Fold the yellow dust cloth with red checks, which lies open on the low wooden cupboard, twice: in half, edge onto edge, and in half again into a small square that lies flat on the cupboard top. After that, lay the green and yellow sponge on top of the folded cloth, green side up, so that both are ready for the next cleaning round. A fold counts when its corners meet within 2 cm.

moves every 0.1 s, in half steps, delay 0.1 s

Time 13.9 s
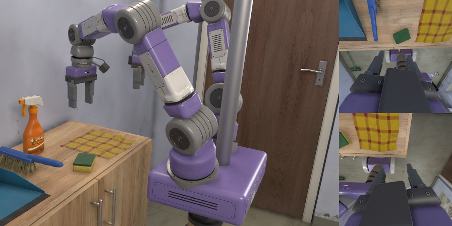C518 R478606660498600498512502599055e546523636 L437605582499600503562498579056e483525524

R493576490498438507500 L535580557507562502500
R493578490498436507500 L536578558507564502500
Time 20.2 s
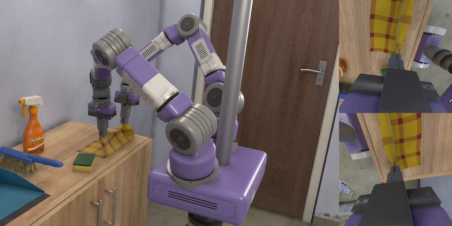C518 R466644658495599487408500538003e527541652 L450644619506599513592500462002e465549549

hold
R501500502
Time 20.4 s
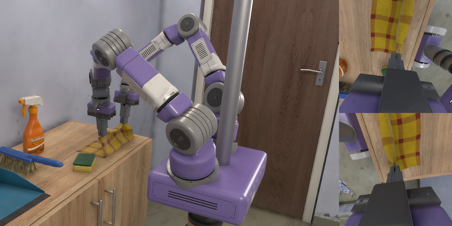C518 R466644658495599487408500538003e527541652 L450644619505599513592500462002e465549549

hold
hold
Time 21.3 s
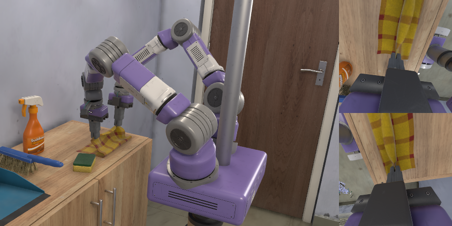C518 R458649661495599487408500538003e520548654 L441649623506599513592500461002e461557553

R458540514501502502500 L455540517
R466538512 L466538512
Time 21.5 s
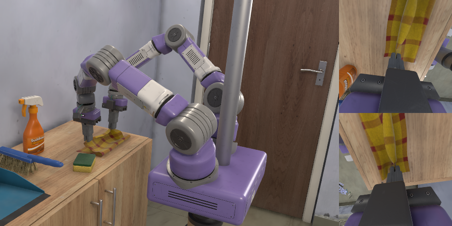C518 R453653662495599487408500538003e515554655 L435653624506599513592499461002e459564556

R477528509 L477528509
R487518506500500500500 L487518506
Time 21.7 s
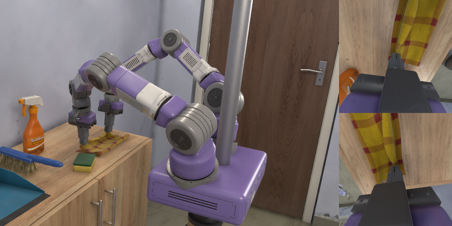C518 R448658664494599487408500539003e512558656 L430658627506599513592500461002e458569558

R495508504 L492508502
R498502501
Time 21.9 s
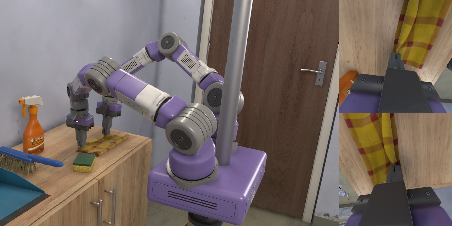C518 R447660665495599487408500539003e510561656 L428660627505599513592500461002e458572559

hold
hold
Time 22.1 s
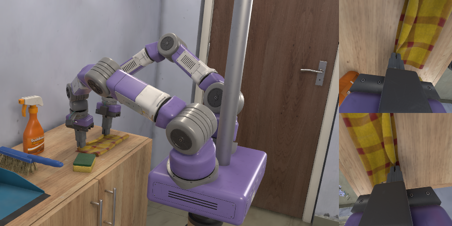C518 R446661665494599487408500539003e510561656 L428661627505599513592500461002e458572559

hold
R500500500500500500520 L500500500500500500520
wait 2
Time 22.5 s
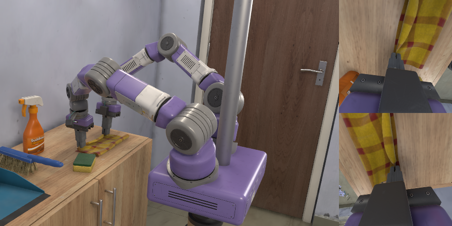C518 R446661665494599487408500539003e510561656 L428661627505599513592500461002e458572559

hold
hold
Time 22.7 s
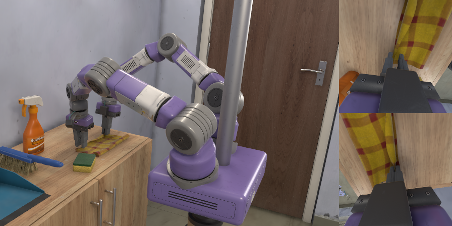C518 R446661665494599487408500539011e510561656 L428661627505599513592500461022e458572559

hold
R498500501
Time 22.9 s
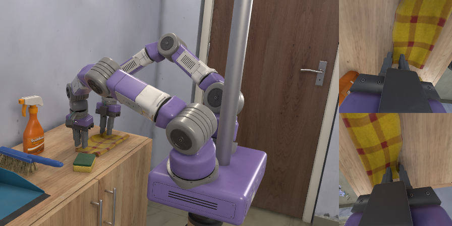C518 R446661665494599487408500539023e510561656 L428661627505599513592500461022e458572559

R493500504501500504500 L493500504501500504500
R483500507504500507500 L484498509504500507500
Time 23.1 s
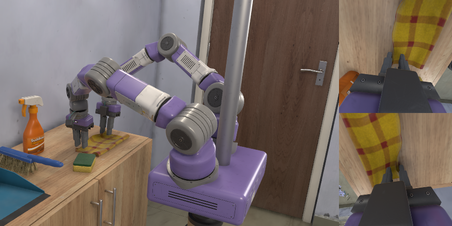C518 R446661665494599487408500539023e510561656 L428661627505599513592500461022e458572559

R474498512506500513500 L474498512506500513500
R468492513506500515500 L468492511506500515500
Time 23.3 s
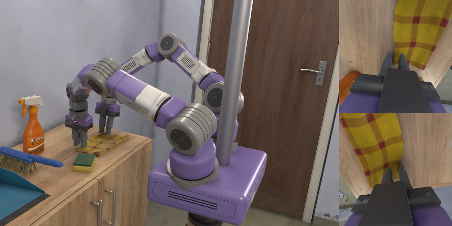C518 R445661666492599489408497539023e510561656 L426661628503599514592503461022e458572560

R472476512506502513500 L473474508506500513500
R481462507505506509500 L484458494503500510500
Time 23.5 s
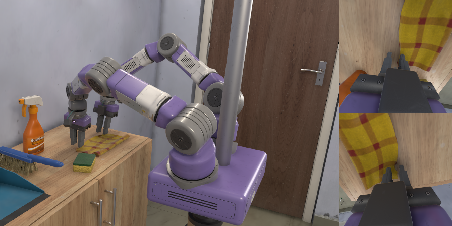C518 R441660667486599491408491539023e510561656 L423660629497599516592509462022e458572560

R497460503501518502500 L502452464499496504500
R511468501499530496500 L518452432498492499500
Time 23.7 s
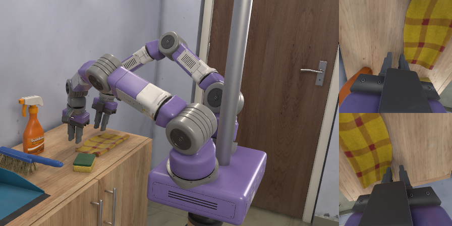C518 R439656668482598493410487541023e511559655 L421655629493598518591513462022e459568559

R519480501498542494500 L527456405497490497500e502422420
R521488500498548494500 L532462389495490497500
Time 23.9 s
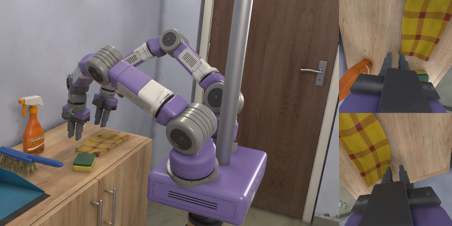C518 R439653668483598494413487548023e512556654 L422651624493598517592513464022e459560553

R523494502498550494500 L535466384494490495500
R525494501498550494500 L537468383494490495500
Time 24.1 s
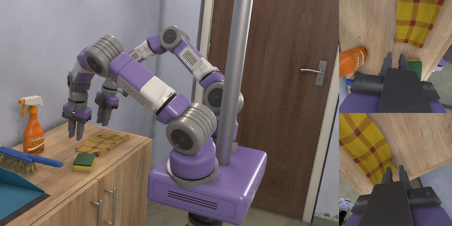C518 R442651668484599497425490566023e512552652 L426645610493599515594512468022e460551543

R525494501498550494500 L535468382494488495500
R523494500498552494500 L530468381494488495500
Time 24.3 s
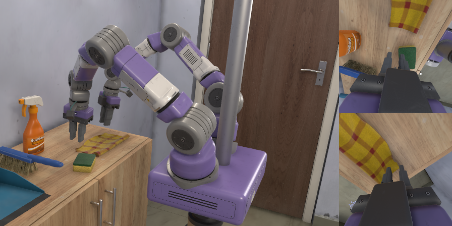C518 R445650668486599499439492579023e512550650 L430642597493599513595510471022e463543533

R523498500496552493500 L521474379493488496500
R523502500496550493500 L513480378492488494500
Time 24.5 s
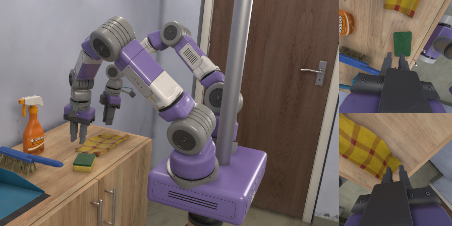C518 R448649668488599501456494590023e512548648 L433638583494599511597508476022e468537524

R523508502498550492500 L506486376492486494500
R521508500498552494500 L501488375494486495500
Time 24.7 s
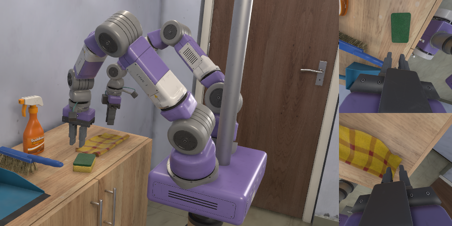C518 R450650668491600501474496597023e512546646 L435636570495600508598506480022e472532516

R523508500498552494500 L499488373494486495500
R523508502498550492500 L499488375493486496500
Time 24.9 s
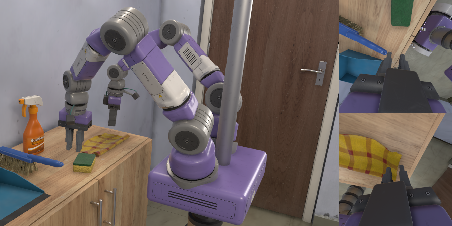C518 R453651668494600502494497600023e511546645 L435634556496600506599504486022e477530509

R521510500498548492500 L499490380493488496500
R516508499498544494500 L499492394494490495500
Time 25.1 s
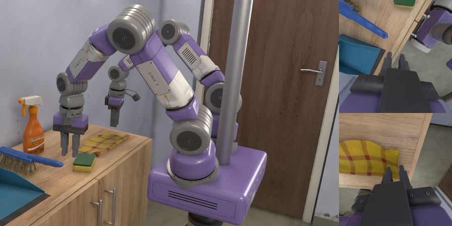C518 R455651669496600502509498600023e510545643 L435633545497600504599503490022e482527503

R515504500499532496500 L501494423495492497500
R509502502499518498500 L501496454498494499500
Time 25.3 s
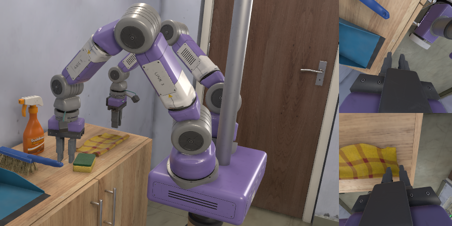C518 R457652668499600502527498596023e509545642 L435632532499600502600501494022e485526499

R504502501500508500500 L500498479
hold
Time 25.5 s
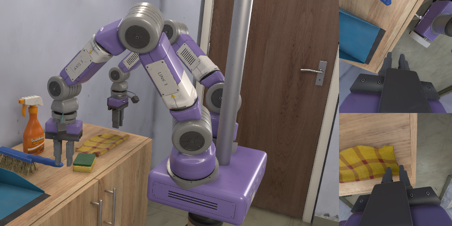C518 R458653669500600502538498593023e509545642 L435632524500600501600500497022e487526498

hold
hold
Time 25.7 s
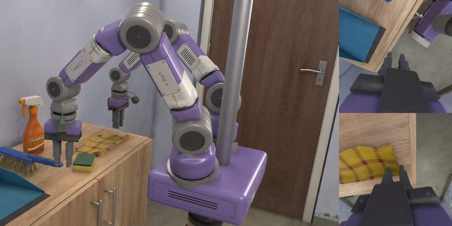C518 R459653668500600502539498592023e509545642 L435632523500600501600500498022e487526497

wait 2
L499500502
hold
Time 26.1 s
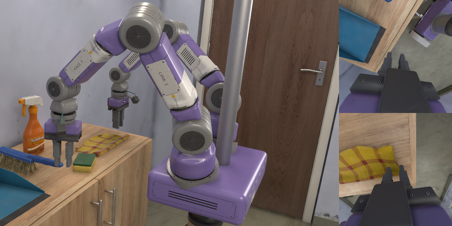C518 R459653669500600502539498592023e509545642 L435632523500600500600500498022e487526497

hold
hold
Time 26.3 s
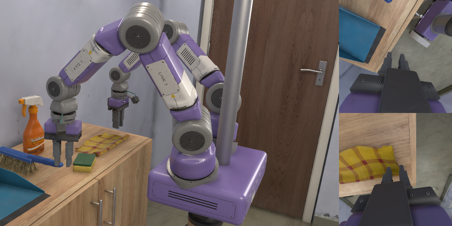C518 R459653669500600502539498592023e509545642 L435632524500600500600500498022e487526497

R500506500500500500524
R498514501
R499526502
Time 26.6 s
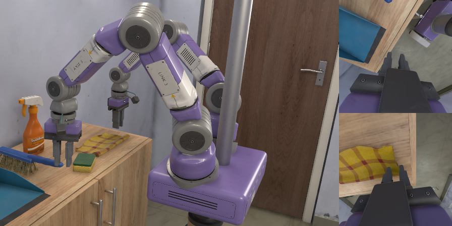C518 R459653669500600502539498592023e509545642 L435632524500600500600500498022e487526498

R499534502
R499538502
